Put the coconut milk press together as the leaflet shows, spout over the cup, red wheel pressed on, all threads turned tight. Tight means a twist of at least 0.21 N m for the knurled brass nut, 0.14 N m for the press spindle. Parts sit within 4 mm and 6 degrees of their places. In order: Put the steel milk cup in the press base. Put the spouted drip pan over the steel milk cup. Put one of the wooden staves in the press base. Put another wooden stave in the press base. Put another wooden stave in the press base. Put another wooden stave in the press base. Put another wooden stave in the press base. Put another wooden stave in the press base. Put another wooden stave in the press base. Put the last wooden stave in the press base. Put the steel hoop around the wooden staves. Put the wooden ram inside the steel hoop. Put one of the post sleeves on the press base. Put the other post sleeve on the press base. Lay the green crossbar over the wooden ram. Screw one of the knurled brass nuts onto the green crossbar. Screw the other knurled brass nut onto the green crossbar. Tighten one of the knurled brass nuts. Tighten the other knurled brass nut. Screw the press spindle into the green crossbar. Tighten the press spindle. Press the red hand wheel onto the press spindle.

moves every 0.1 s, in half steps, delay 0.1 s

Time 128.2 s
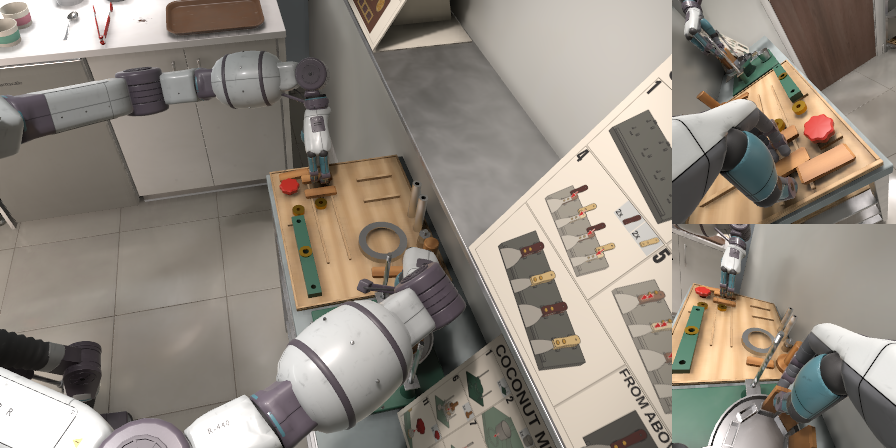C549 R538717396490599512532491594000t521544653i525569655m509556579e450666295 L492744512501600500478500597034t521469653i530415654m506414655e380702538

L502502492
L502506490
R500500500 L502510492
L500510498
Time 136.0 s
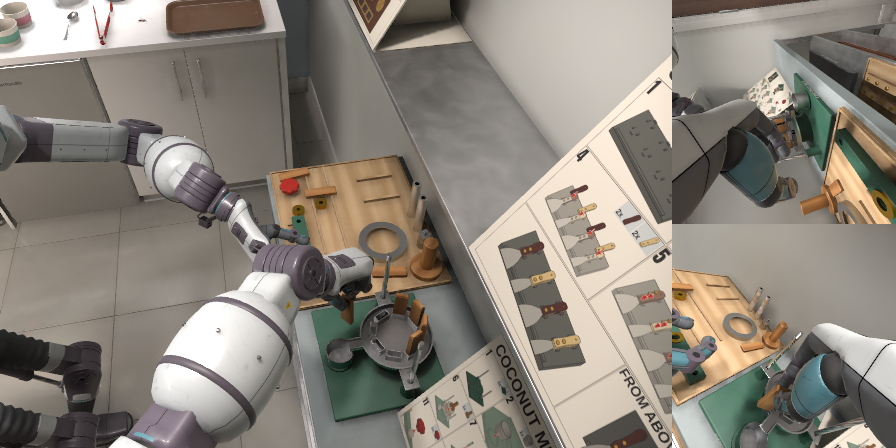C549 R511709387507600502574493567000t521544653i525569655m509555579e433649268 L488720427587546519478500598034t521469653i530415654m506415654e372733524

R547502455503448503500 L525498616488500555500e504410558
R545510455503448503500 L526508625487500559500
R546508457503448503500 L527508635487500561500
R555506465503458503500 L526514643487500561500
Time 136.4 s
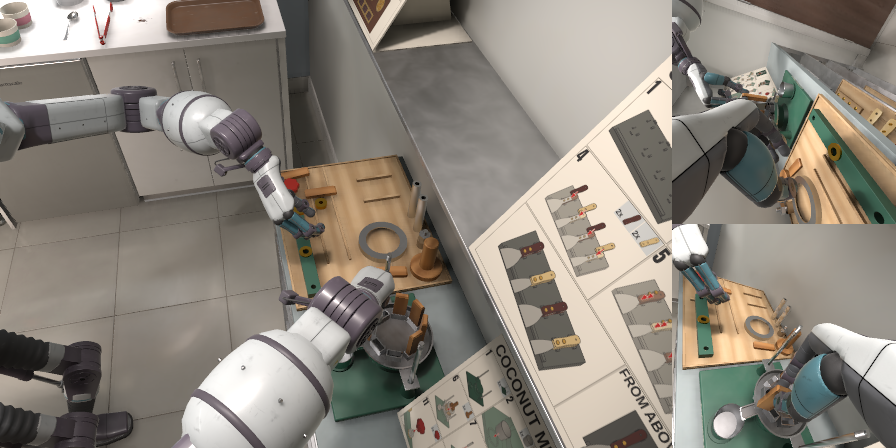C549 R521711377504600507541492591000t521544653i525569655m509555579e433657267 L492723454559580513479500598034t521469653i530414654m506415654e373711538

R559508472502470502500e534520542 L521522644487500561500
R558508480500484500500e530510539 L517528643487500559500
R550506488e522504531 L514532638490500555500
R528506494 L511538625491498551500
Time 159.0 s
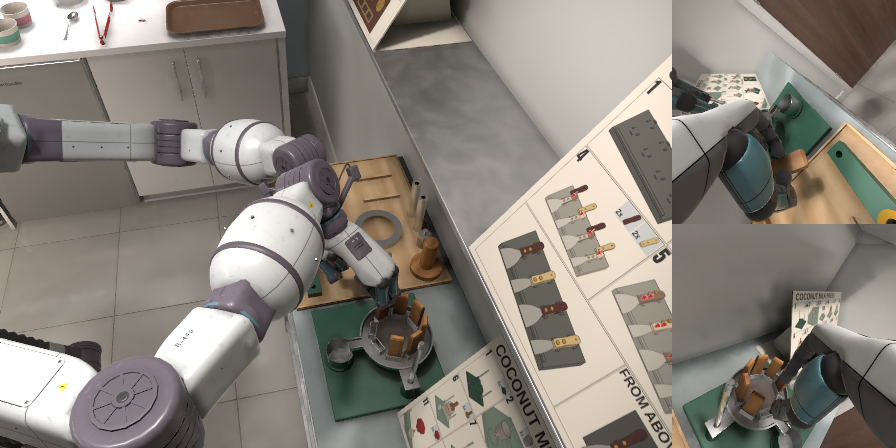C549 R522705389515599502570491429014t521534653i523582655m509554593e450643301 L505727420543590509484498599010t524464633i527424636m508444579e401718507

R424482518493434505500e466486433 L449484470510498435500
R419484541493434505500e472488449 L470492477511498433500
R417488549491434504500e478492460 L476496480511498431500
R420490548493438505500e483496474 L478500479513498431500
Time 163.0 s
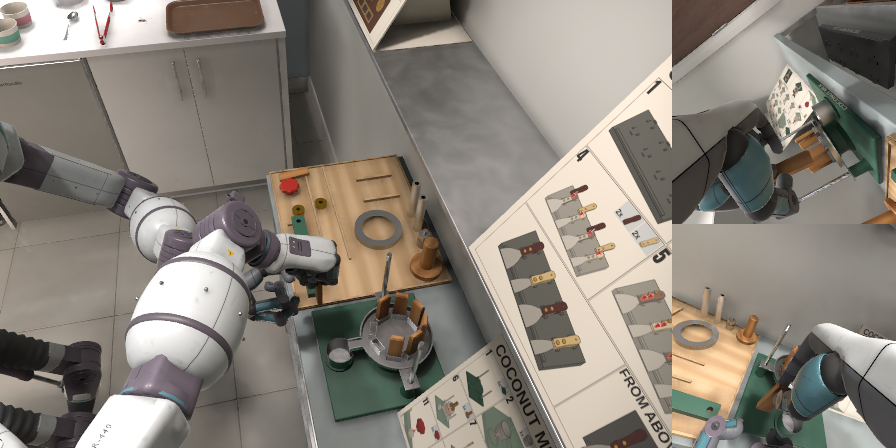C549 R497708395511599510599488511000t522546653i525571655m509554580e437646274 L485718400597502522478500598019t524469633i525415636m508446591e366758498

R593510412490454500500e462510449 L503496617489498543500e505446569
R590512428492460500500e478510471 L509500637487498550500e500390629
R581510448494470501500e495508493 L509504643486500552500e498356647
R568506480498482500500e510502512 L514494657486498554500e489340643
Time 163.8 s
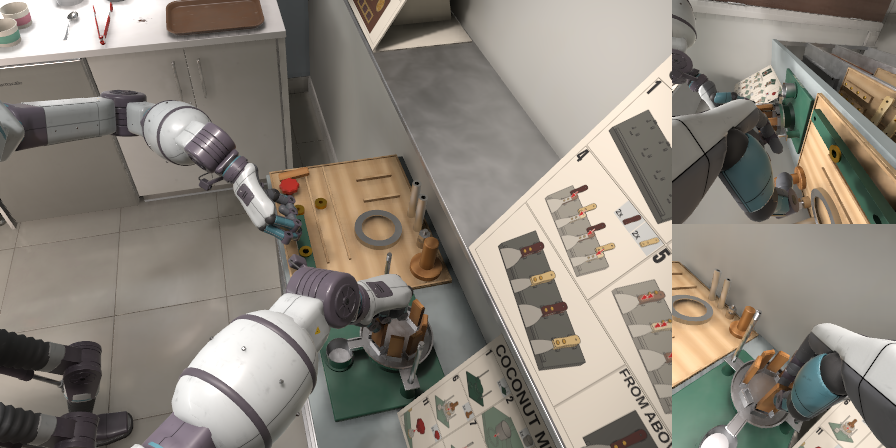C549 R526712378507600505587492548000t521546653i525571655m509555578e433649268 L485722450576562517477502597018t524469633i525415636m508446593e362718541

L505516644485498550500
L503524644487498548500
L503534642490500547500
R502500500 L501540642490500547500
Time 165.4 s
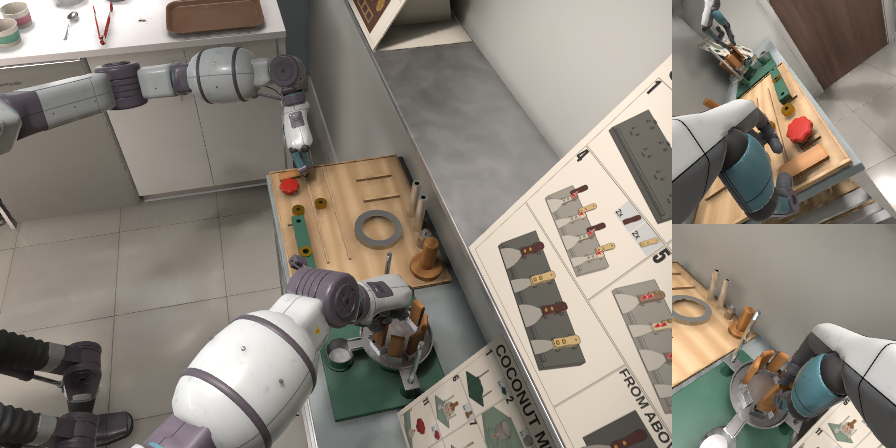C549 R526712378508600505588491547000t521546653i525571655m509555578e433649268 L482744516512599500474503596018t524469633i525415636m508446593e363704546

R498514498 L504528499
R500516500t502510497 L500516500
R500518500 L500506502
R500516500
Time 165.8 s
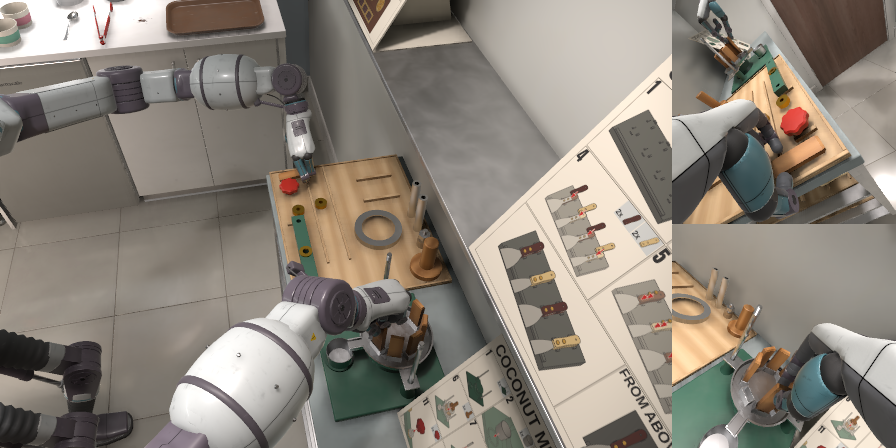C549 R526715377509599506588489546000t522546653i525571655m509555578e432651267 L483750516511599501473502596018t524469633i525415636m508446593e364706545

R500514500
R500510500
R500506500
hold
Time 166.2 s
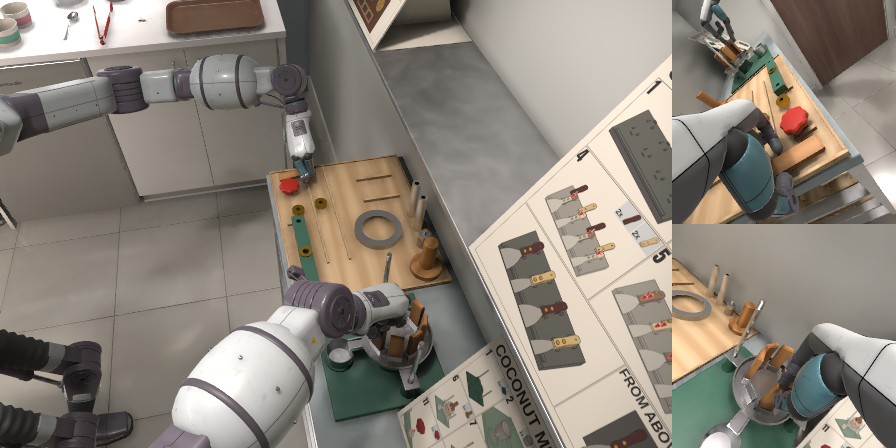C549 R526718377509599506588489546000t522546653i525571655m509555578e432652267 L483750516511599502473502596018t524469633i525415636m508446593e364706545

R500500500
hold
hold
hold
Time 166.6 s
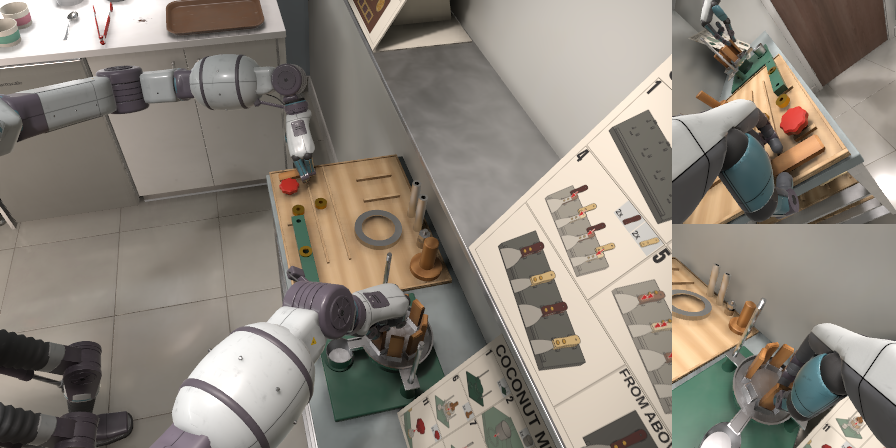C549 R526718377509599506588489546000t522546653i525571655m509555578e433652267 L483750516511599502473502596018t524469633i525415636m508446593e364706545

hold
R500500500
Rt502508497i501492497 Lt500499500i500502500
R500498500t500503499i500497499 L500502498t500495500i500505500
Rt500499500i500501500 L501504496498498500500i500505500
R500496500 Li501506500
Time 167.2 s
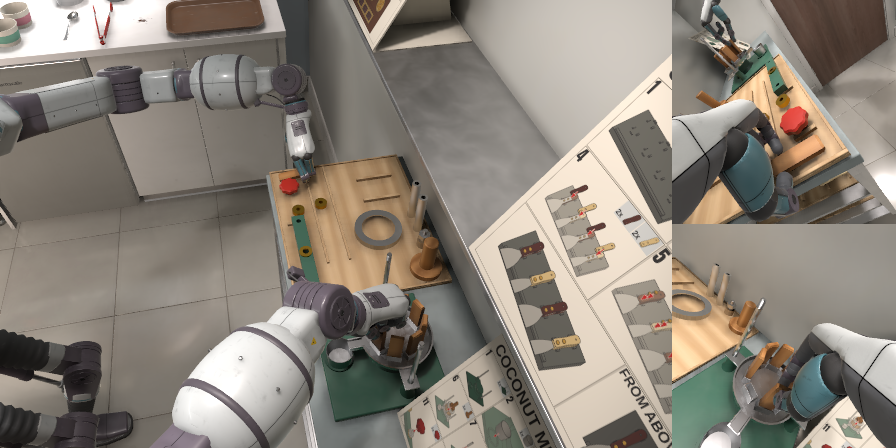C549 R526718377509599506588489546000t522545653i525571654m509555578e433652267 L483750516511599502473502596016t524468633i525417636m508446593e364706545

Ri500501500 Lt500498500i501506500
Rt500499500i500501500 Lt500502500i500501500
Rt500497500i500502500 Lt500501499i500501498m500500499
R500484500t500492500i499507500m500500502 Lt501498498i501503497m500501496
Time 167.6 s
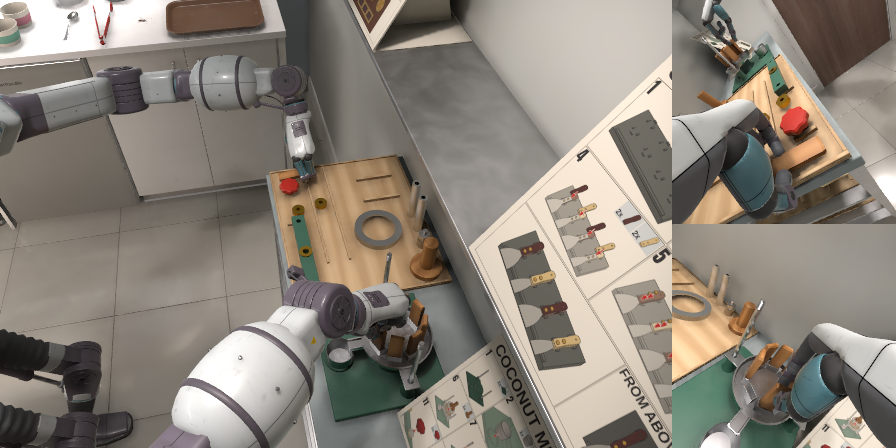C549 R526718377510599506588489546000t522544653i525573655m509555578e432652267 L484751515511599501473502596011t524465634i526422636m508446593e364706545

R500464500t500491500i499508500m500499508e498480500 Li501503498
R500450500i499506500m500498509e494474499 Lt500496499i500503500m500500496
R498454502m500499509 Lm500500496
R500470500i499501500m500500506 Li500504499m500500496
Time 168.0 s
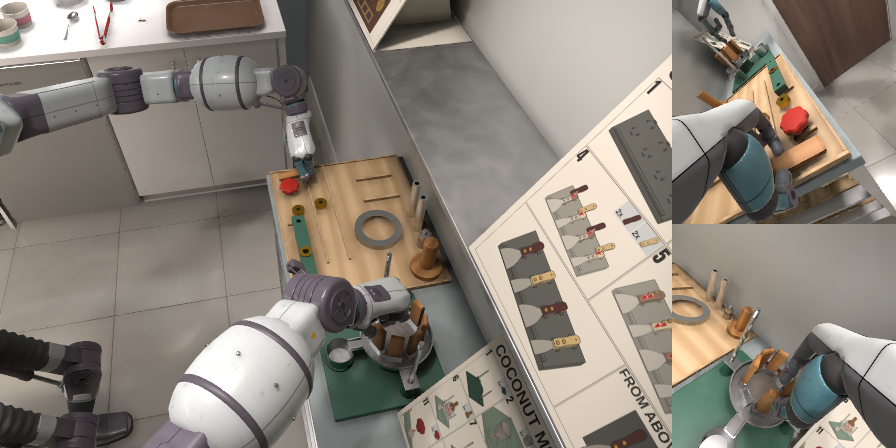C549 R526712377510599506588489547012t521535653i524581655m509554586e432649267 L484751515511599501473502596010t525465632i527422635m508446588e364706545

Rm500500503 L500500500t501496499i501505499m500500496
Rm499501503 L500496500m500500496
L500490500
L500480500t500496499m500500497
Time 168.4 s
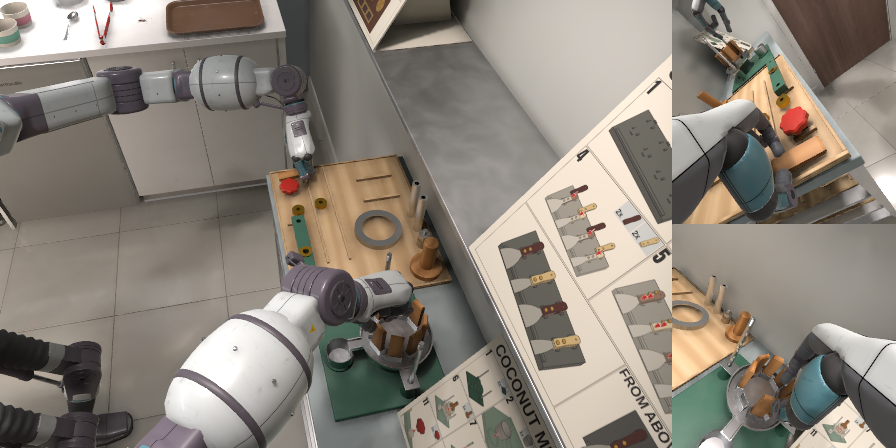C549 R526708377509599506588489546013t521534653i523582655m509554591e432648267 L483751515511599501473502596009t524464633i526423636m509446583e364706545

L500472500
L500470500m500499498
R500500500 L500472500
L500474500m500498499
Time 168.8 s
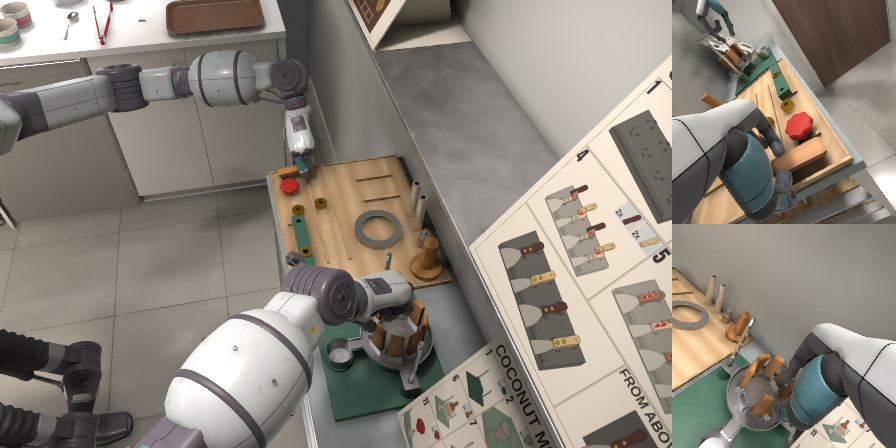C549 R526708377510599506588489547014t521534653i523582655m508555593e432648267 L483746515511599501473502596009t524464633i527423636m509446580e364705546

L500474500
L500484500
hold
hold
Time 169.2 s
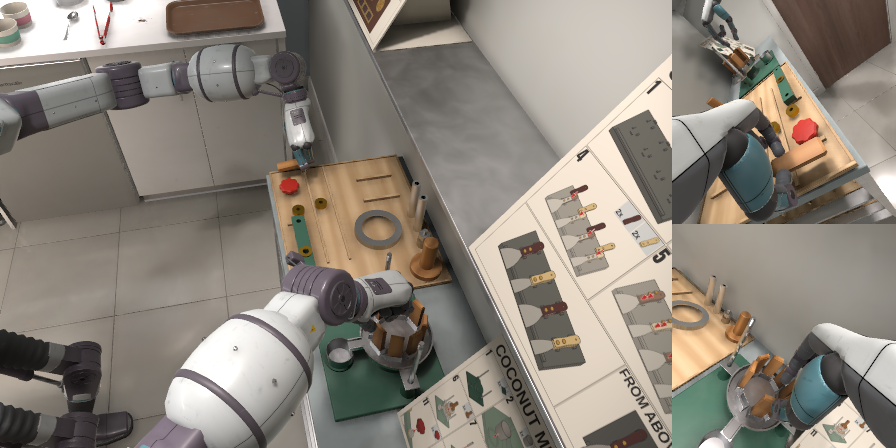C549 R526708377509599506588489547014t521534653i523582655m508555593e432648267 L483741515512599501473502596010t524464633i527423636m509444579e364703546

hold
R481496510503490497500 L498490479497496505500e504492501
R458490522506480491500 L496476454492492510500
R433486534511468486500 L494458425484488517500
R415484543516458483500 L493450404481484522500
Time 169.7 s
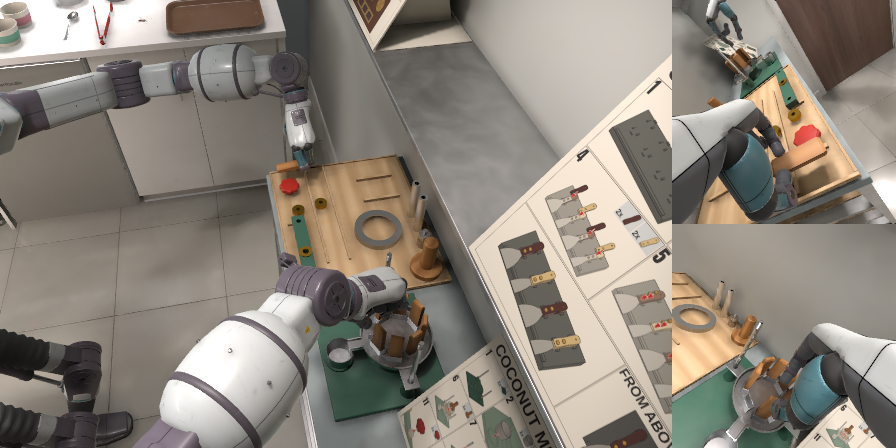C549 R522707379512599509584486552014t521534653i523582655m508555593e430649265 L483739511508600498470504595010t524464633i527423636m509444579e365702546

R403482550518450482500e463516455 L498448391478480526500
R400480552520448482500e464512461 L501454385473478529500e531504480
R407482551520450482500e470512469 L508468381470476532500e537512473
R418486545518456485500 L515478378468474534500e538520467
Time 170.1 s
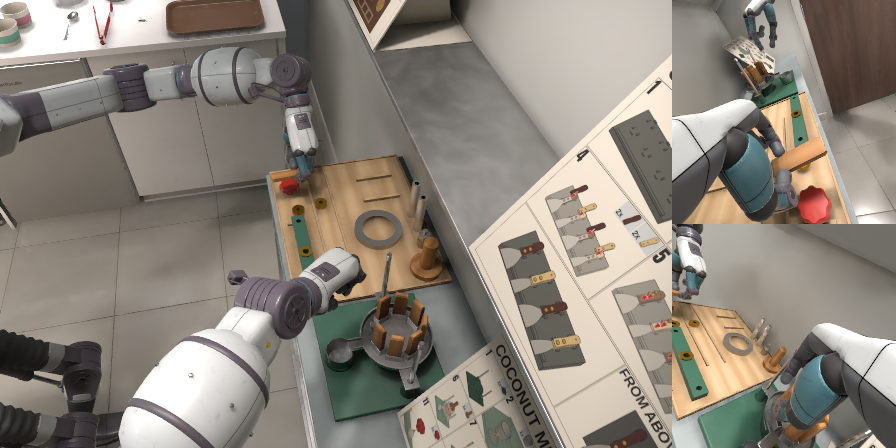C549 R504703389519595524561469573014t522534653i523582655m508555593e423652256 L482729489492598483456512589010t524464633i527423636m509444579e371703543

R443498536512468490500 L519492375467474536500e537532461
R466504525510480494500 L523498376466472535500e533536460
R484508515505490497500 L523504376465472537500
L523504376465472537500
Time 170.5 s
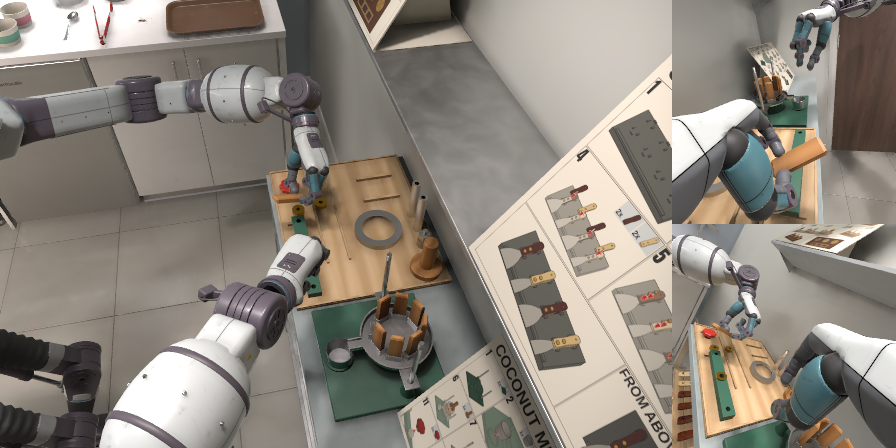C549 R491702397520590537540457581014t522534653i523582655m508555593e420654254 L484726463474588459437517576010t524464633i527423636m509444579e379708535

L523502376467470536500
L521502376467470536500e515544460
L519504375466470535500e513544460
L519504377466470535500e509546459
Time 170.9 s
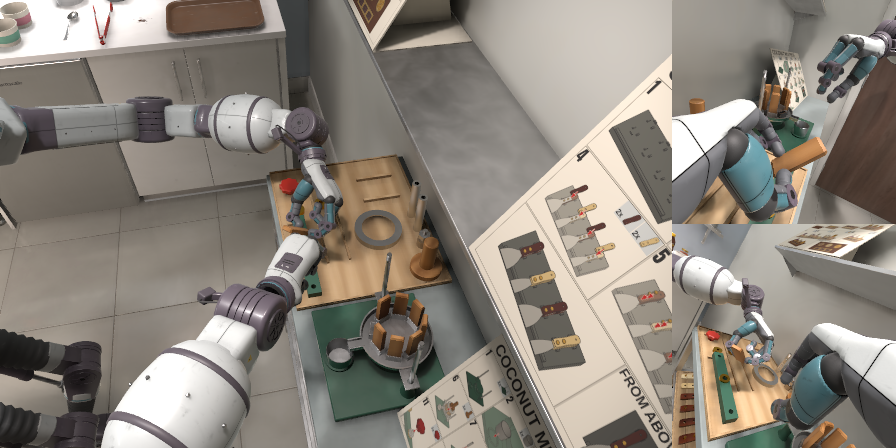C549 R491702398520590538538457582014t522534653i523582655m508555593e421655254 L489725437464567435420513558010t524464633i527423636m509444579e384717526

L518506381468472532500e510546457
R500502500 L518504391473476529500
L515504415481482520500
L511502441487488513500
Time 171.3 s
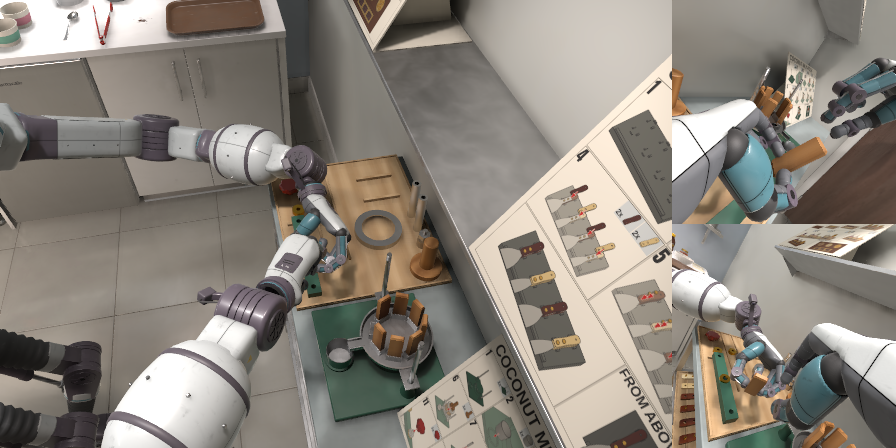C549 R491702398520590538538457582014t522534653i523582655m508555593e421655254 L493725412464542416409504541010t524464633i527423636m509444579e387725517

L506502471
L502502490498496502500
hold
hold
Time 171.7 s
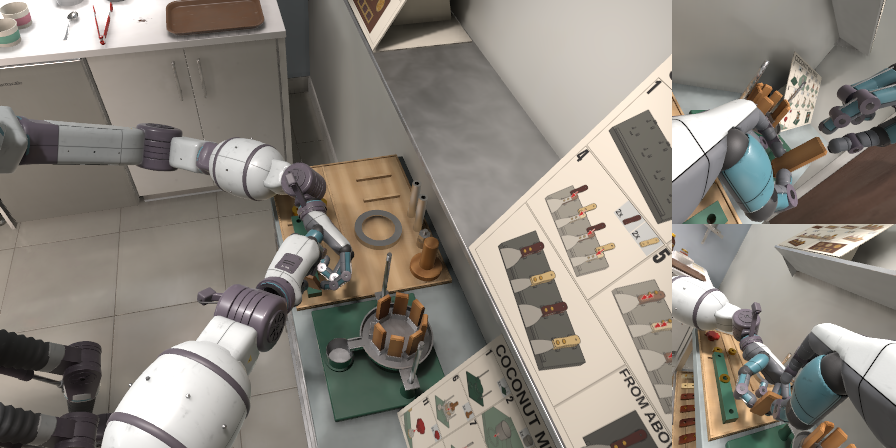C549 R491702398520590538538457582014t522534653i523582655m508555593e421655254 L495724404467535412407500536010t524464633i527423636m509444579e389728514

R499514504502500502500t500501500i500499500
R500528508503502503500t500504500i501496500
R502532511
R502524509t500504500i501496500
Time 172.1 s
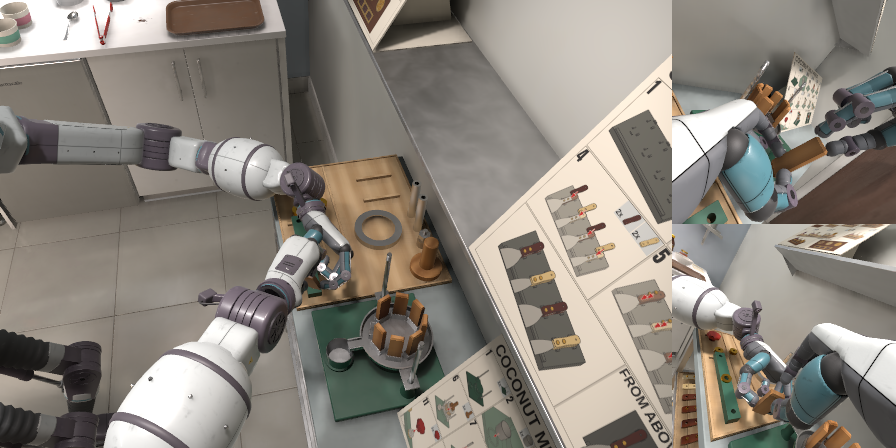C549 R490705399519590539539456581012t522535653i523581655m508555593e421656254 L494724404467535412406500535010t524464633i527423636m509444579e388728514

R503512505t500503500i500496500
Rt500503500i500496500
Rt500503500i500496500
Rt499503500i500496500
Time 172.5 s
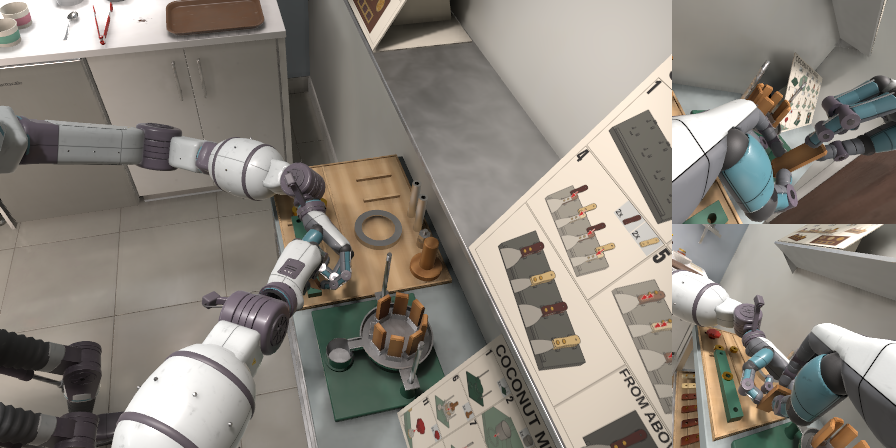C549 R491708400519590540539456581005t522540653i524575655m508555593e422657255 L495725404467535412406500535010t524464633i527423636m509444579e388728514

Rt499503500i500496500
Rt500504500i501495500
R500500502t500504500i500495500
Rt500502499i500498499
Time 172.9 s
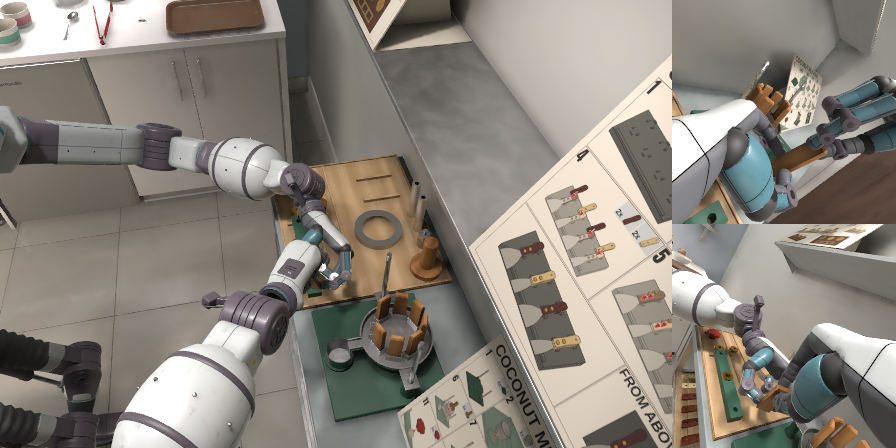C549 R491708400519590540539456581000t521543653i524571655m508555593e422657255 L495725404467535412406500535010t524464633i527423636m509444579e388728514

Rt501506498i501494497m501500497
Rt501510497i502490496m501499496 Lt501497499i500503499
Rt501511497m500500496 L500498500t500499500i500501500
R500498500i502490497m500500496 Lt500501500i500499500
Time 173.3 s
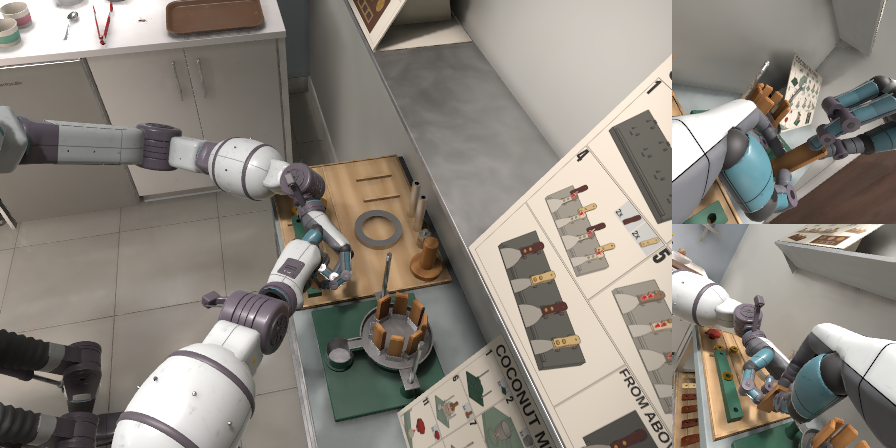C549 R491708400519590540539456581000t521544653i524570654m509554590e422657255 L495725404467535412406500535010t524464633i526423636m509444579e388728514

R500496500i501489497m500500496 L500498500
Rm500500496 Lt500501500i500499500
Rt502510497m500500496 Lt500501500i500499500
R500500498 L502498502t500503500i500497500
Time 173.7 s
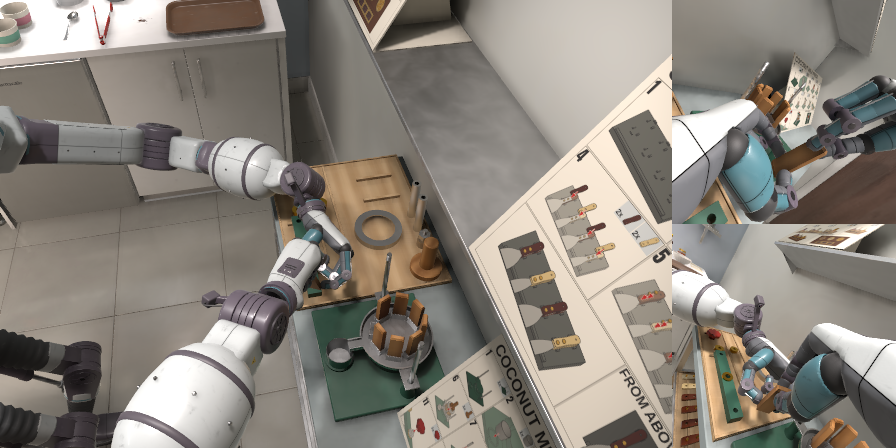C549 R491708400519590540539456581000t521545653i524570655m509554585e422657255 L495724404467535412406500535012t524466634i526422636m509444579e389728514

R497502485500504502500m500500496 L509494523t500506500i499492499m500501504
R497504475499510504500 L517488543502500498500m500500507
R505504477497520505500 L526488559511502494500t500502500m500500507
R517504487496532509500m500501498 L535490563525502487500t500499500m500500507e521446523
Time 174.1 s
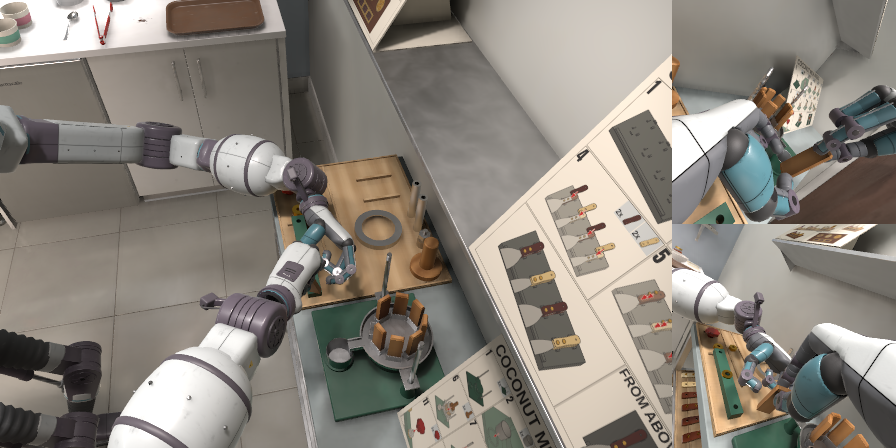C549 R491708398519590539542457580000t521544653i524569655m509555581e421657253 L496723408467535412406500535021t524471634i526415635m509445583e389727515

R530504492493548513500 L546496570541504480500m500501506e533422526
R539502490493558515500 L553504575554504477500m500501505
R543500489493564515500 L556506578561506473500
R544502487493566515500e542500542 L558510582564506471500
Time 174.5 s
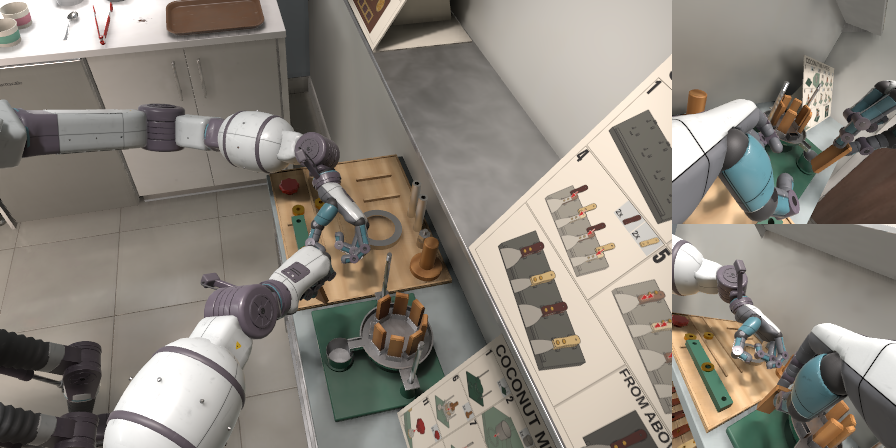C549 R496709395521593529568465565000t521544653i524569655m509556579e423660255 L505723422471559425407502538020t524470634i525413635m509445591e394713519

R544502487493568515500e549488554 L563514588564506471500m500500501
R543502489491568514500 L565522594564504471500
R545502492490566516500 L565528596561504473500
R545504492490566516500e558480578 L563536596557504474500
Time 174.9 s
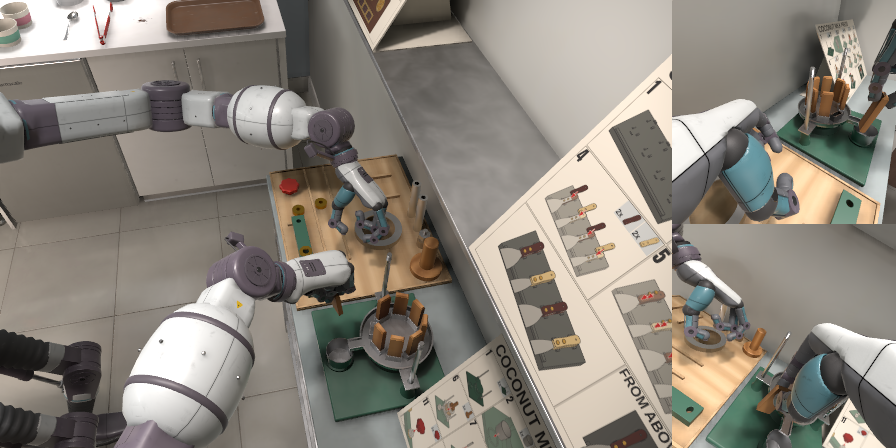C549 R505710391520597515593476528000t521544653i524569655m509556579e432659265 L518728442483590459409502542020t524470634i525413635m509446593e401698520

R543502489490562516500 L557538586550504476500
R539502488491558514500 L547542574541504480500e511478496
R541504489491546512500 L530542548527502488500
R545506490494532509500 L515544524514502493500
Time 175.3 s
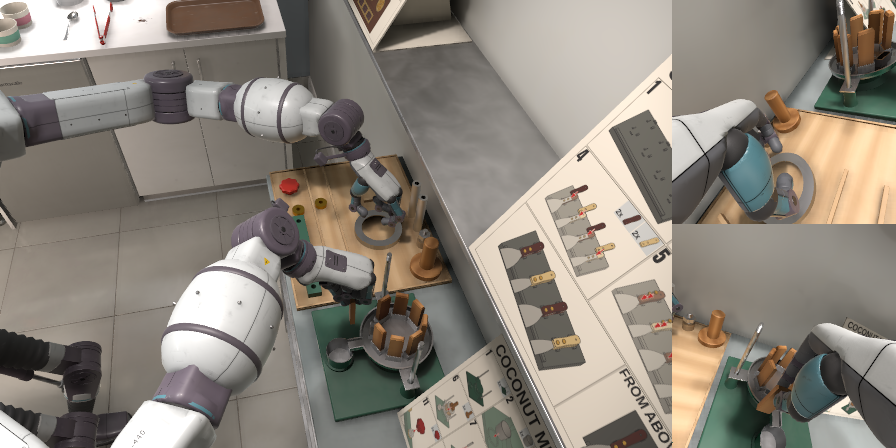C549 R513711389513599503598488487000t521544653i524569655m509556579e442656280 L530736461497600493411501545020t524470634i525413635m509446593e404692520

R549508490495518505500 L505530505
R545506492 L502512500502500498500
R528504496 L500500498
R511502498
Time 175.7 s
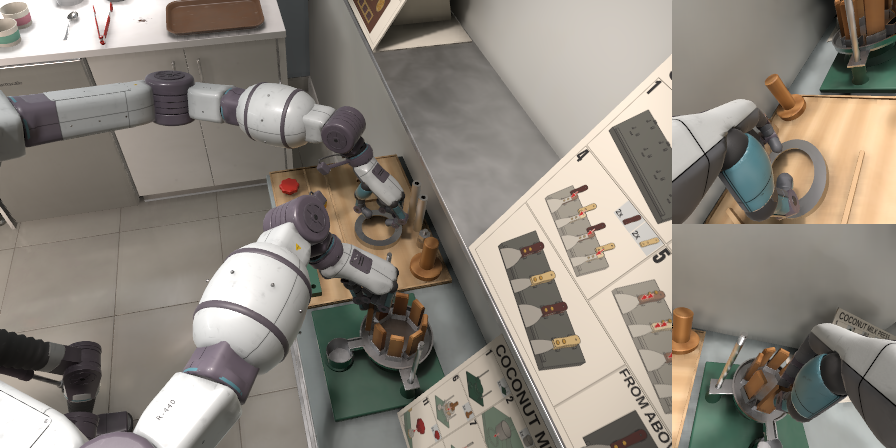C549 R523712387508600499596492472000t521544653i524569655m509556579e446656288 L532741465500600499411500546020t524470634i525413635m509446593e404693519

hold
hold
R498502500503502497500 L500494500
R496504499503506495500 L500484500
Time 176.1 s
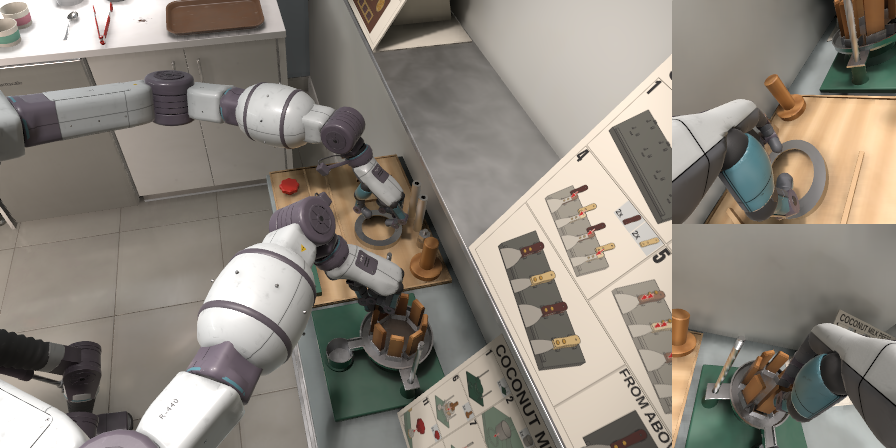C549 R524712386509600498596491472000t521544653i524569655m509556579e446657288 L532741465500600500411500546020t524470634i525413635m509446593e404693519

R496508499 L500476500
R498512500 L500476500
R500516500e500500500 L500480500
R500518500 L500482500
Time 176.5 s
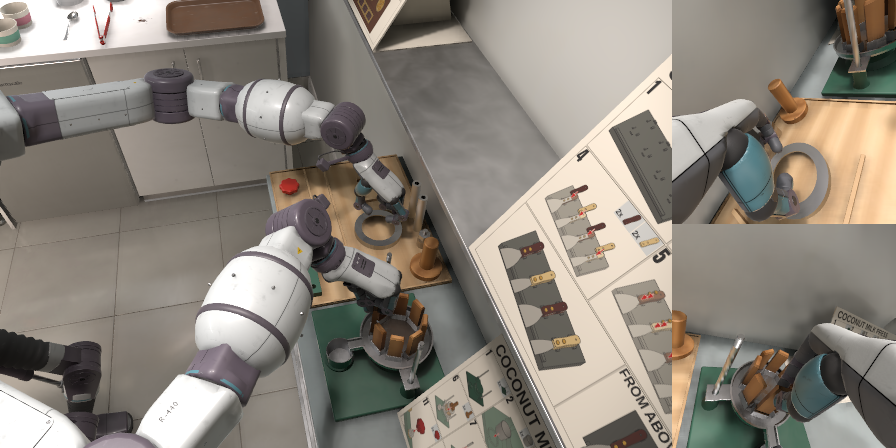C549 R524714386511599500595489469000t521544653i524569655m509556579e446658288 L532738465500600500411500546020t524470634i525413635m509446593e404691519

R500516500
R500516500
R500510500
R500506500
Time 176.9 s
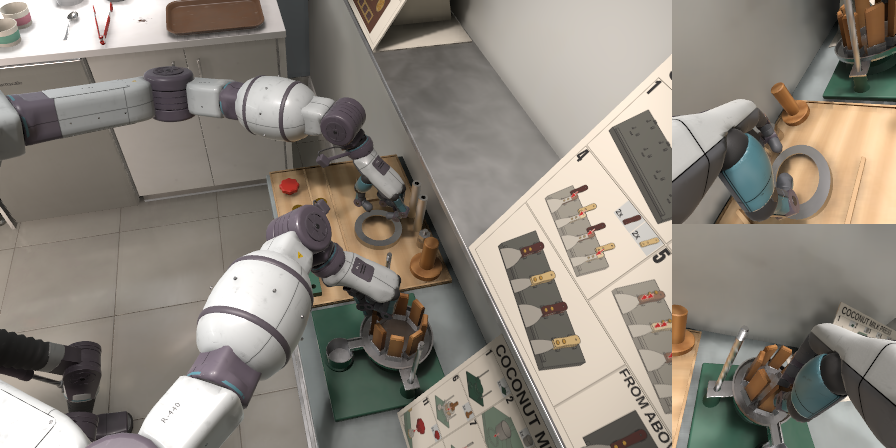C549 R524717386511599500595489469000t521544653i524569655m509556579e446659288 L532735465500600500411500546020t524470634i525413635m509446593e404690520

hold
hold
hold
Lt500502502i499497502m500500501
Lt500514512i499480506m499494514
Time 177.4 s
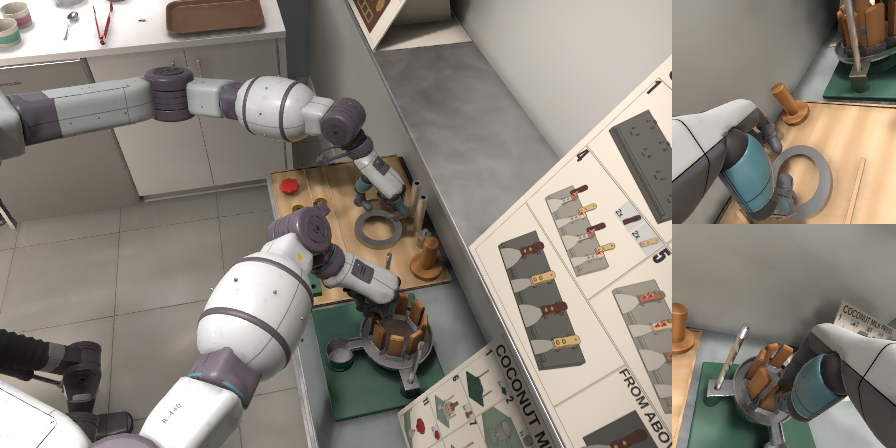C549 R524718386511599500595489469000t521544653i524569655m509556579e446659288 L532735465500600500411500546020t524470634i525413635m509446593e404690520

Lt500538516i500458505m497466540
Lt497558504i504441496m497428542
Lt497555487i506456492m498409521
L500498500t497536481i505471489m500431498
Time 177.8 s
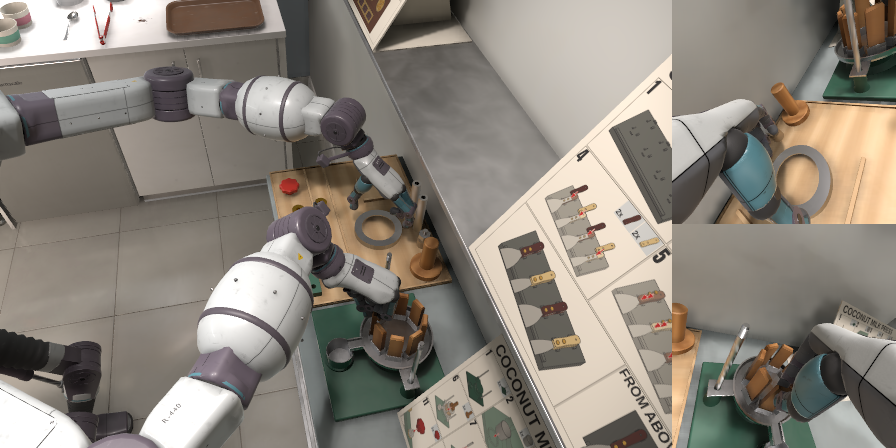C549 R524718386511599500595489469000t521544653i524569655m509556579e446659288 L532735465500600500411500546119t522520648i526359639m505393640e404690520

Lt500515487
Lm501487495
Lt501502497m500495498
hold
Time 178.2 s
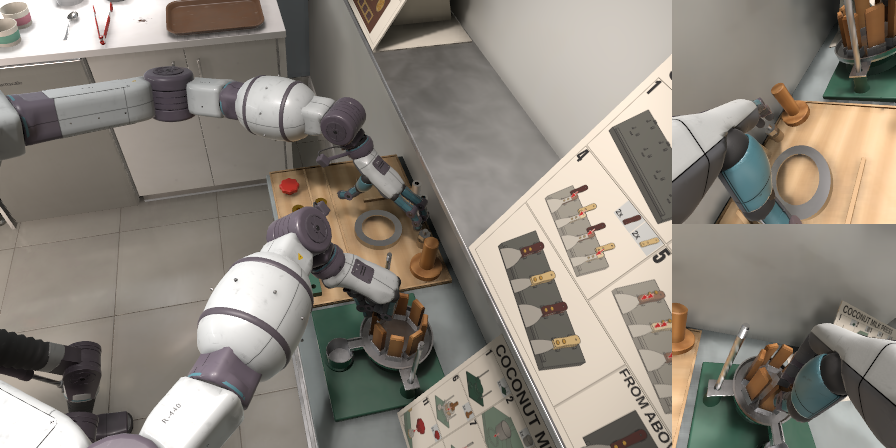C549 R524718386511599500595489469000t521544653i524569655m509556579e446659288 L532735465500600500411500546119t521544631i530341631m506341632e404690520

L500502500t500496502i500503503m500504503
Rt503510497 Lt500493507i500507507m500508507
L500502500t500490509i500510509m500510509
Lt500489509i500511509m500510509
Lt500489508i500511509m500511509
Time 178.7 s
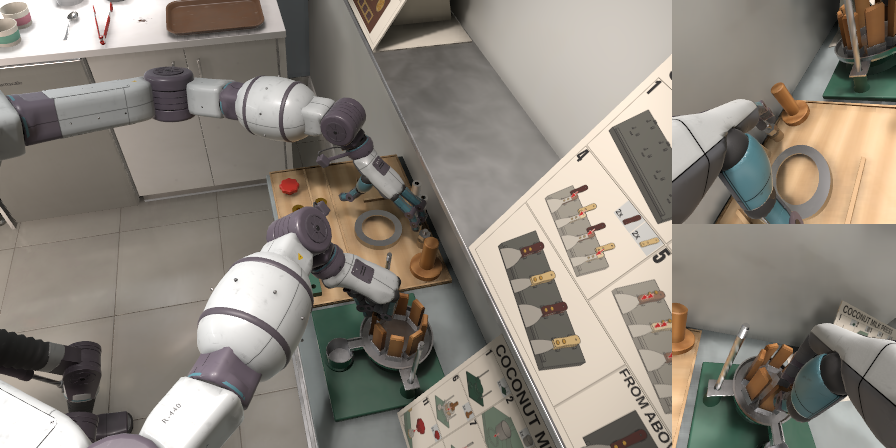C549 R524718386511599500595489469000t521544653i524569655m509556579e446659288 L532735465500600500411500546119t521537637i530347637m506347639e404690520

Lt500492505i500511508m500511508
Lt500495504i500511508m500511508
Lt500497502i500510506m500505503
Lt500498501i500504503m500505503
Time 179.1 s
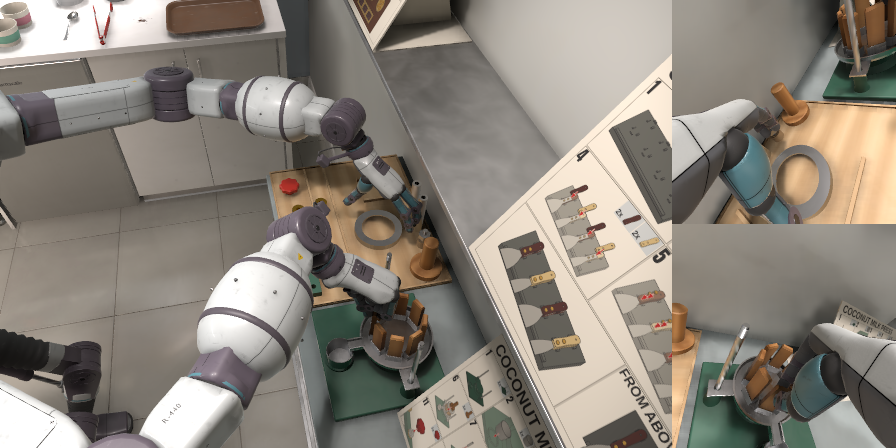C549 R524718386511599500595489469000t522544653i524569655m509556579e446659288 L532736465500600500411500546119t521526645i530361648m506361650e404690520

Lt500496502i500503502m500504502
L500514498t500494504m500503502
L500536498t500500499i500503501
L498554498t500495501i500505502m500503501
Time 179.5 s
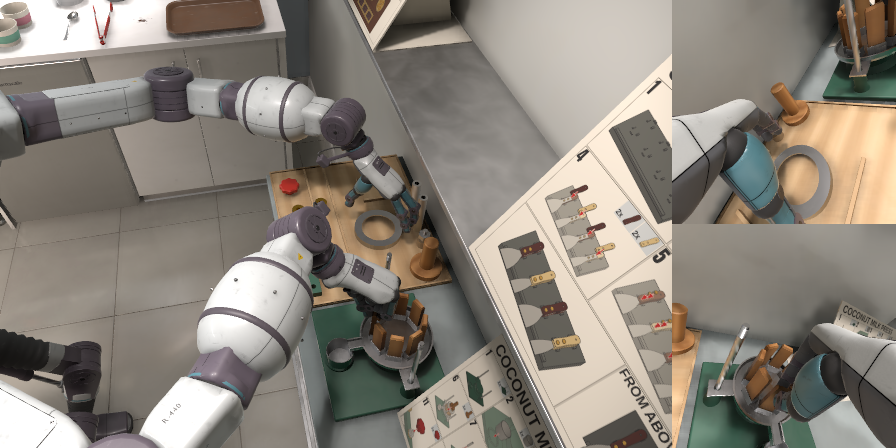C549 R524718386511599500595489469000t522544653i524569655m509556579e446659288 L532736465500600500411500546119t521521648i530366652m506366653e404691519

L498556500t500497501i500500499m500501500e496520499
L500544502t500498502i500499499m500499500
L500520502t500499501
L500504500m500499500
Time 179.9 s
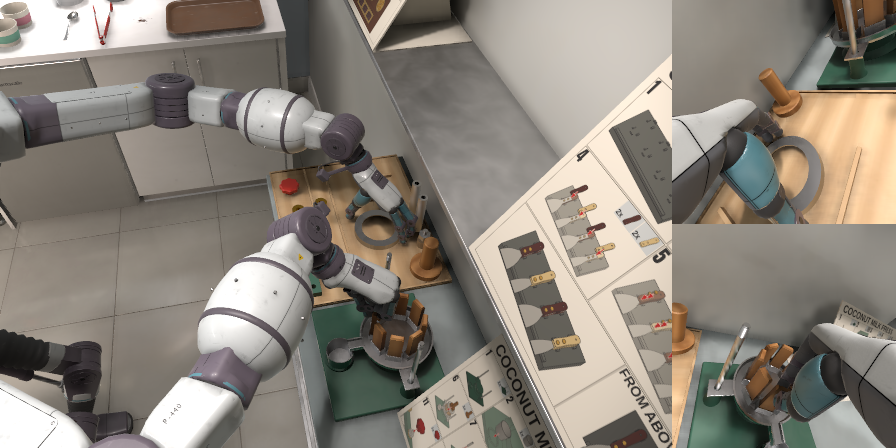C549 R524718386511599500595489469000t522544653i524569655m509556579e446660288 L532747464500600500411500546119t521518650i530369652m506367653e404695519

Li500499500
hold
Rt501505498i501495498 Lt500497502i500501501m500504501
R500498500t499500500i500499500 L500502500t500496502i500504502m500506501
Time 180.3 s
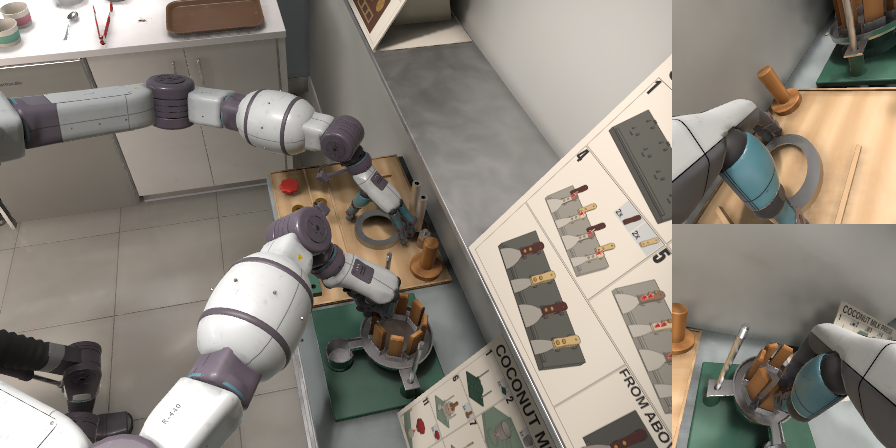C549 R524718386511599500595489469000t522544653i524569655m509556579e446659288 L532747464500600500411500546119t521517650i530367652m506367653e404695519

Rt500499500i500501500 L500502500t500495502i500505502
Ri500501500 L500502500t500496502i500504502m500504501
Rt501500500i500501500 Li500503501m500506500
Rt501499500i500501500 Lt500498501
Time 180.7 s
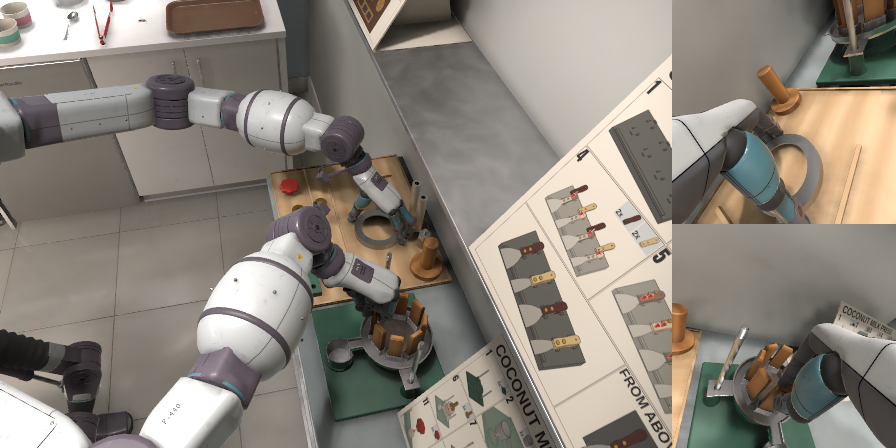C549 R524718386511599500595489469001t521542653i524571655m509556579e446659288 L532747464500600500411500546119t521512652i530372654m506373654e404695519

R500490500t500495500i499505500m500500501 Li500505501m500499500
R500472500t500491500i499510499m500500502 Li500506500
R497460493500498500500i499510500m500499508e494478490 L500500502502500498500t500499500i500501500m500501500
R494464482500492500500t500496500i499506500m500499505e485480474 Lt500493502i500502501m500504500
